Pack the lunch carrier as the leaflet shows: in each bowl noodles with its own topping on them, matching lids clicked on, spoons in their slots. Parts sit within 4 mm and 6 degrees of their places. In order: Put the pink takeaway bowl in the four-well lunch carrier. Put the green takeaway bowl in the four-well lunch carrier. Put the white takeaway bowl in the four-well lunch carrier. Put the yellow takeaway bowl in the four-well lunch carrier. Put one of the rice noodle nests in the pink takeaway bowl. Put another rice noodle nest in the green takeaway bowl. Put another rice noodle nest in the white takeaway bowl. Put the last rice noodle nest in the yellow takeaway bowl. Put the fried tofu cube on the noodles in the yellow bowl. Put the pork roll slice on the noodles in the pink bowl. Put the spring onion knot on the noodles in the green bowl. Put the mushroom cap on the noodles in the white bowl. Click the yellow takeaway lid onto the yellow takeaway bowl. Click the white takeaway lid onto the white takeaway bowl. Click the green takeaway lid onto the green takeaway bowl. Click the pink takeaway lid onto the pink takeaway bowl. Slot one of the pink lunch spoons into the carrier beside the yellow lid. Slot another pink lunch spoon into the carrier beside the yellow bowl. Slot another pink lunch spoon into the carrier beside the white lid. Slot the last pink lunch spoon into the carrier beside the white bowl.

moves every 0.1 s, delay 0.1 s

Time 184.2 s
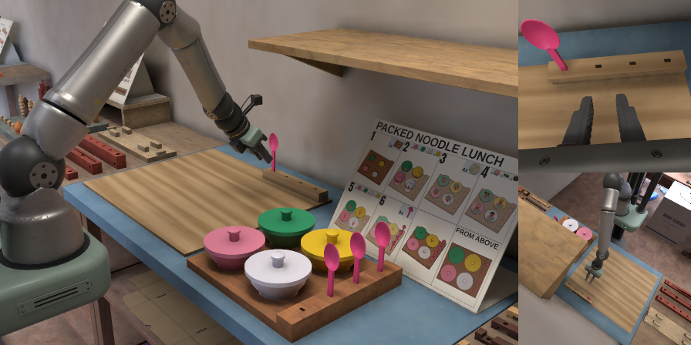C522 R500637633550576540562500422024e445530548

R501510548500500500500
R504510536
R504510524500500500500
R504505511
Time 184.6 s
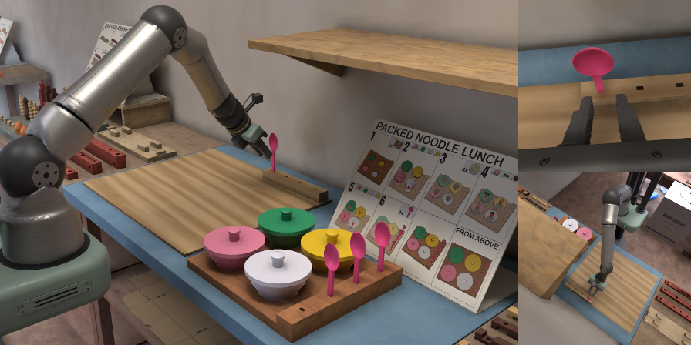C522 R501641649550577540562500422024e449542557

hold
hold
hold
R506509505
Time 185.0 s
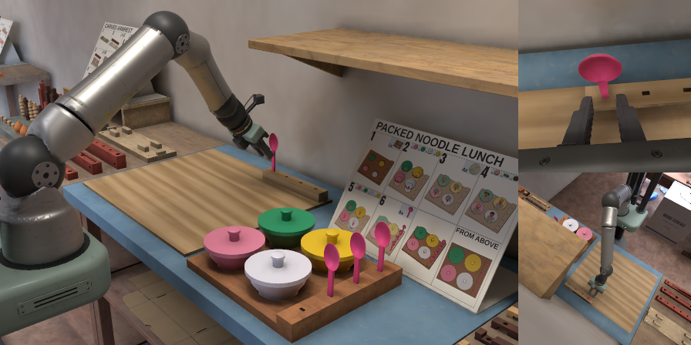C522 R501642650550577540562500422024e449543557

R511517510
R512520510
R511515508
R507509504
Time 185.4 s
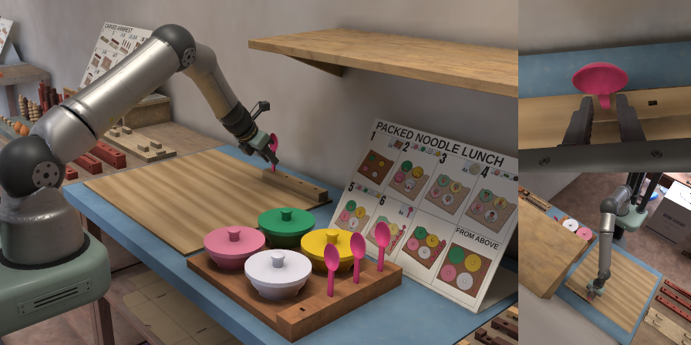C522 R506649654550577540562500422024e452552561

hold
hold
R499500500500500500476
hold
R500500500
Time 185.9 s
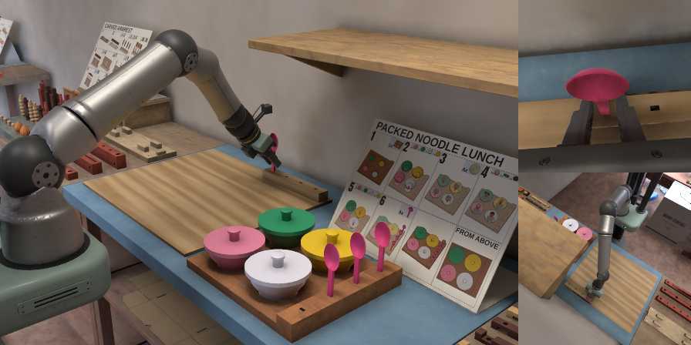C522 R507650654550577540562500422024e452553561

hold
hold
hold
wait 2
R500487501
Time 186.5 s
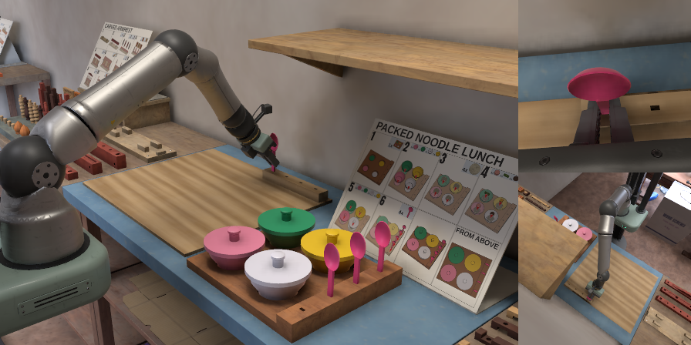C522 R507650654550577540562500422009e452553561

R500474499
R501466492
R502468483
R502474469
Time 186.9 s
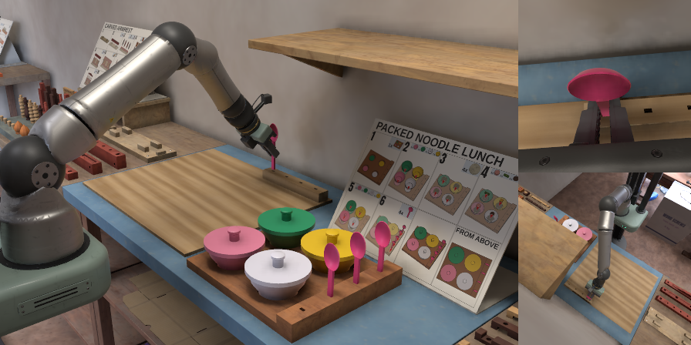C522 R507638652551576540562500422009e452544555

R502481457
R503487450
R503491447e487467474
R503493447500500500500e485470476
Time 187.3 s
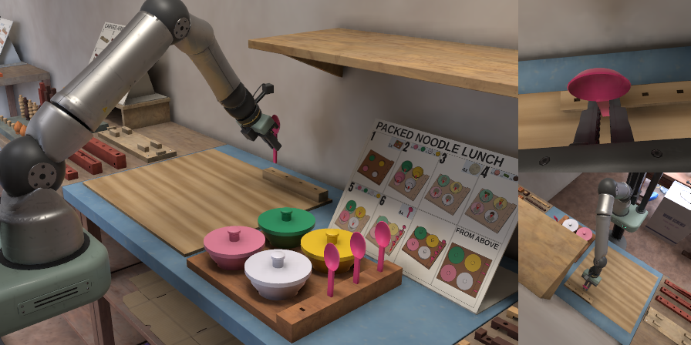C522 R508630630550576540562500422009e448528543

R502494447e488474475
R503496447e492478473
R503496447e497481468
R503495447
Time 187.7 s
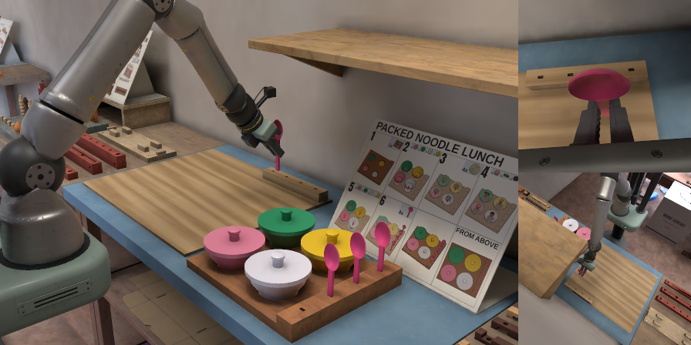C522 R509628609551576540562500422009e445518530

R503495447
R502496447500500500500
R503496447
R503495448
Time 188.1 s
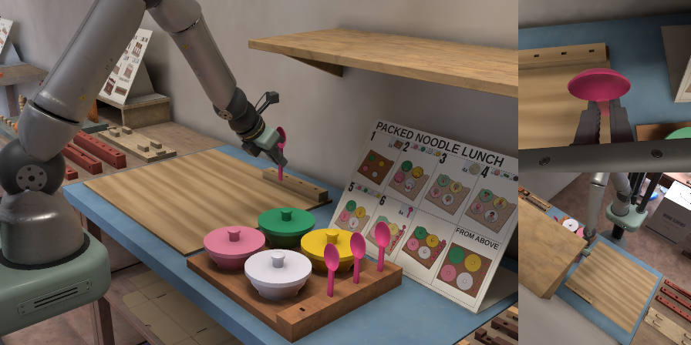C522 R510626585551576540562500422009e445512511

R503495448
R503496447
R503497447
R502499447501500500500
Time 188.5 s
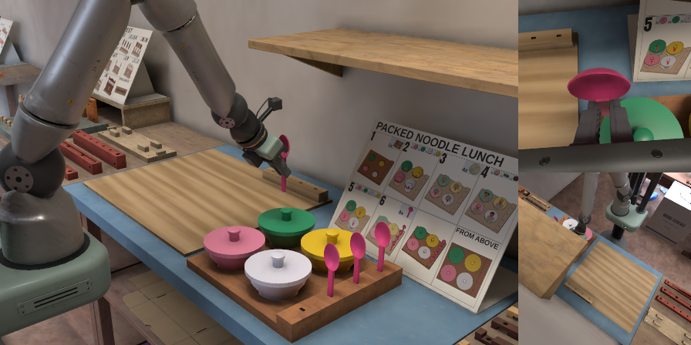C522 R512624562551576540562500422009e443509492

R503500447
R504500447
R503501447
R503503447500500499500
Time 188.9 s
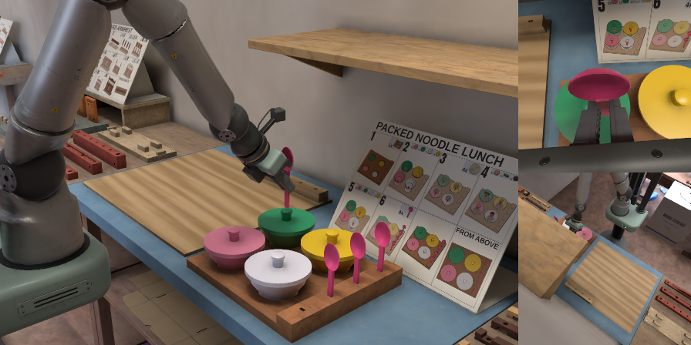C522 R513624536551576541562500422009e439511471

R503503447
R503503447
R502503447
R503504447
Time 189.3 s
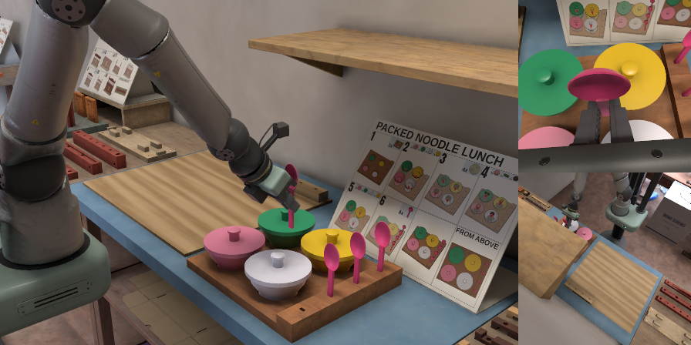C522 R513625515551575541563500422009e432515452

R503506447
R504510448
R504514450
R504522455
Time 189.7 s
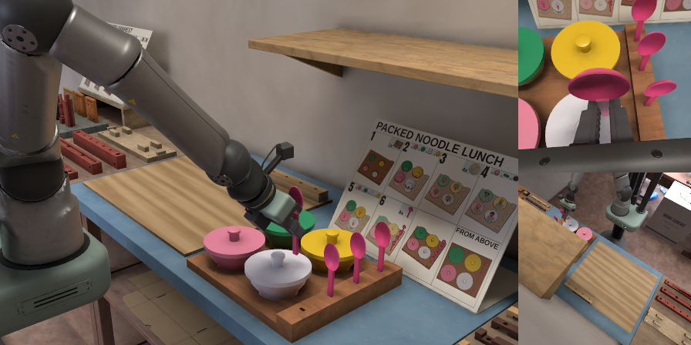C522 R515628492551575541563500422009e425523436

R504527462
R504526473
R501521484
R500511493
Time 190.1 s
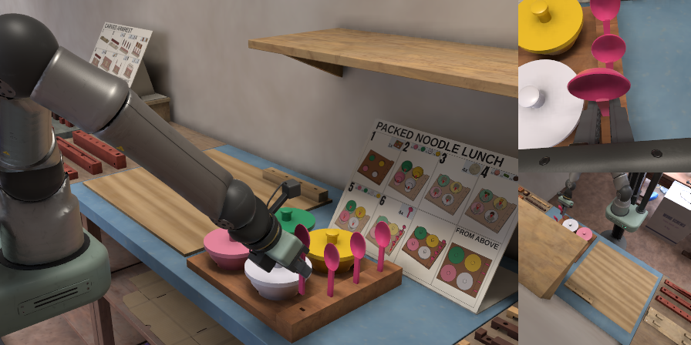C522 R516639477551575541563500422009e425534426

R500503498
hold
hold
hold
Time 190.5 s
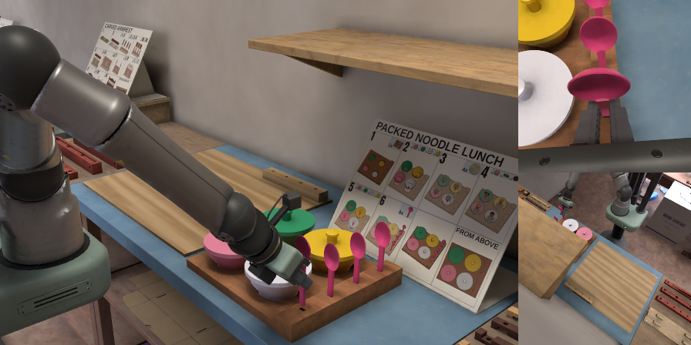C522 R516641476551576541562500422009e426534426

R500502500501500499500
R500504500
R500506500
R500507500
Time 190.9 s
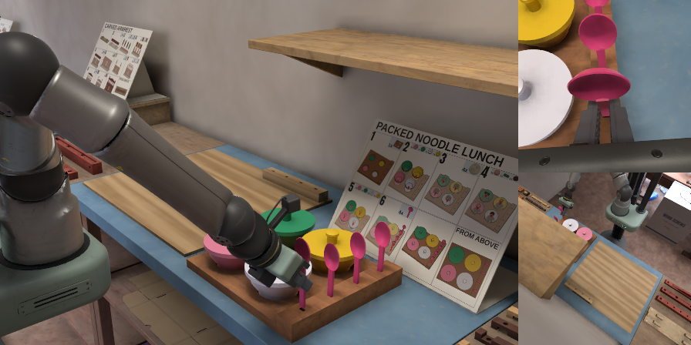C522 R516643476552575542562500422009e426536425

R500509500
R500512500
R501514500
R500514500
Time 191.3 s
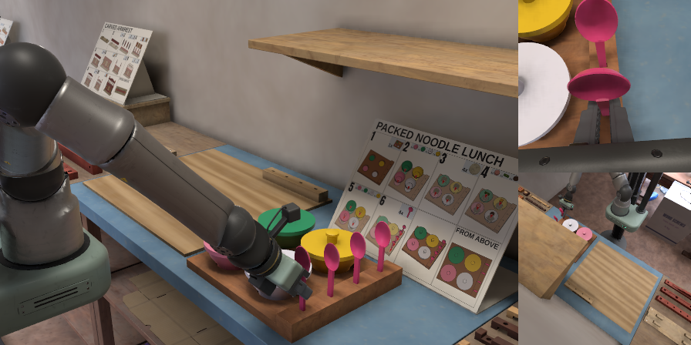C522 R516648476552575542563500422009e428540423

R500510500
R500506500
hold
hold
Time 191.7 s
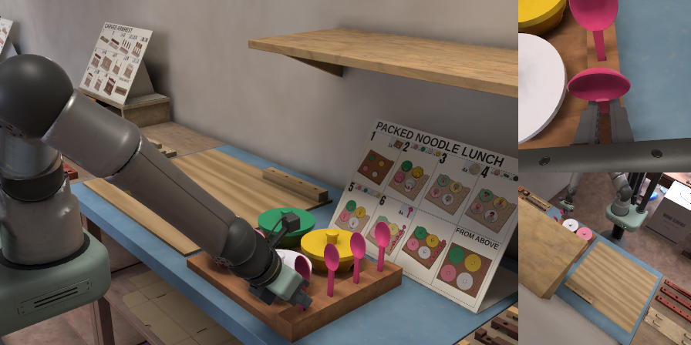C522 R516651476552575541562500422009e430542422

R500500500
hold
R500500500500500500515
hold
hold
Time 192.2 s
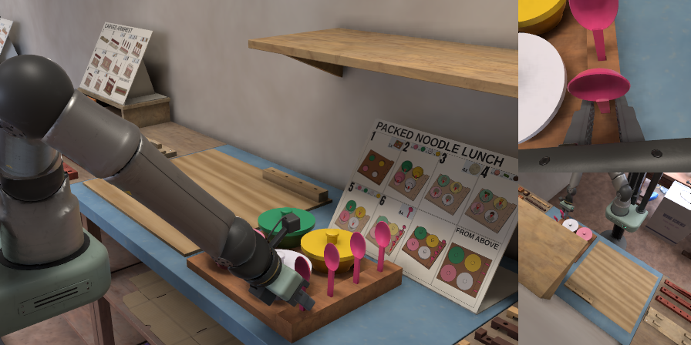C522 R516651476552575541562500422024e430542422

hold
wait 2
R494491495
R488481490
R484470487
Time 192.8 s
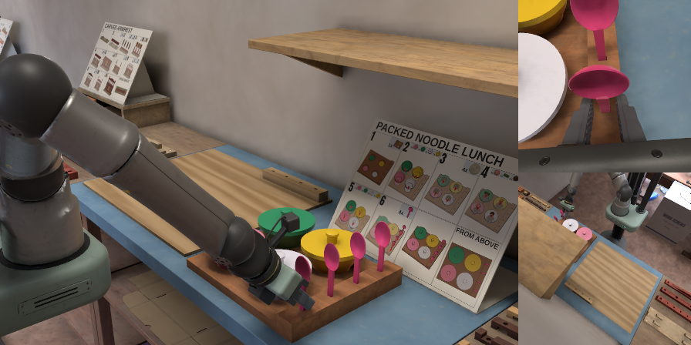C522 R514648475552575541562500422024e425539422

R484463487500500500540e464474508
R486458489500500500540e465471513
R490456493501500500540e467473515
R493456494501500500540
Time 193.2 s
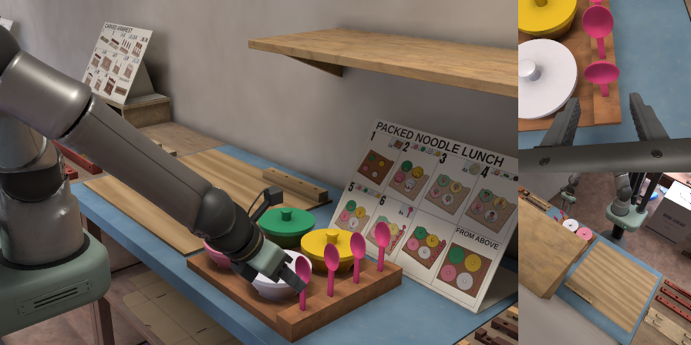C522 R508631469552575541562500422077e409527427

R495459496500499500532
R498468497
R499479499
R499489499
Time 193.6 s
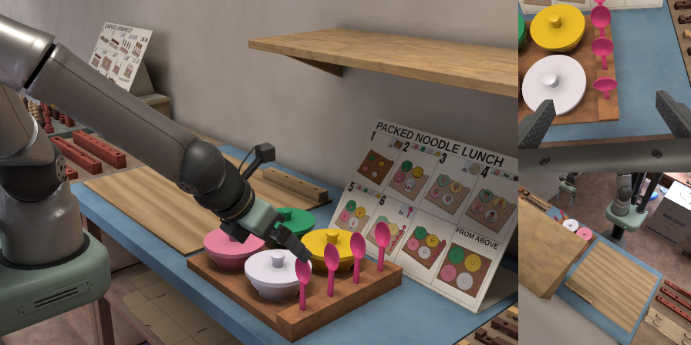C522 R506615468552575541563500422110e401519434

hold
hold
hold
hold
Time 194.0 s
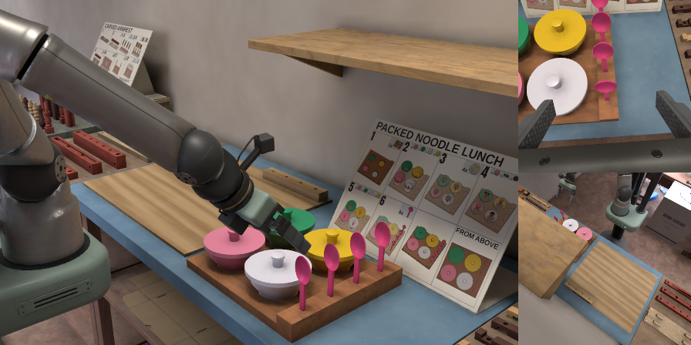C522 R506613468552575542563500422110e400519434

hold
hold
hold
hold
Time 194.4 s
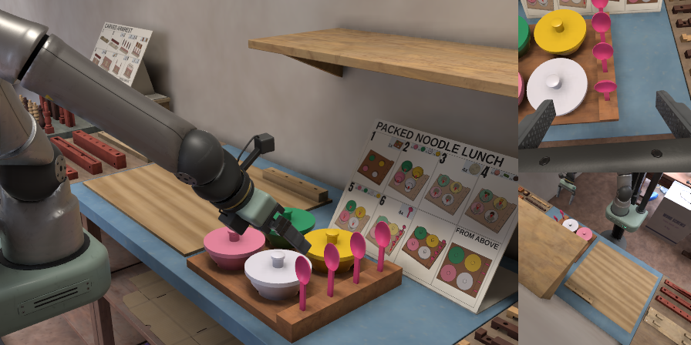C522 R506613468552575542563500422110e400519434

hold
hold
hold
hold
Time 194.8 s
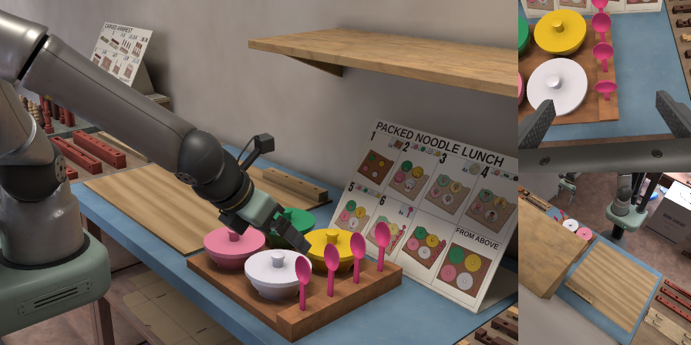C522 R506613468552575542563500422110e400519434

done
